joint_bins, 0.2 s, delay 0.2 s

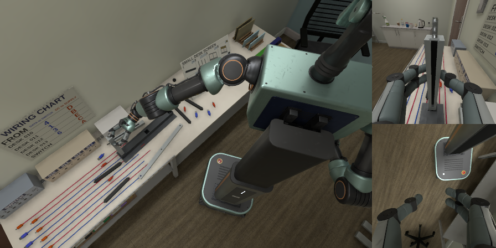R joints -49 9 120 9 -74 -85, 129 -255 136, -5 4 -100, 2 100 4, 45, tips 0 -31 145, 12 30 146, -12 30 146. L joints -44 52 60 23 -86 -123, -140 736 234, -86 41 -31, 44 90 -1, 18, tips 0 17 144, 12 -18 146, -12 -18 146. Torso joints 930. Base. Camera -419 256 1271, 42 12 -90, 28 -96 0

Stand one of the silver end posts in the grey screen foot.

128 128 128 128 128 128 91 128 128 128 128 128 128 128 128 128 134 124 121 123 130 125 6 128 128 128 128 128 128 128 128 128 128 128 128 128
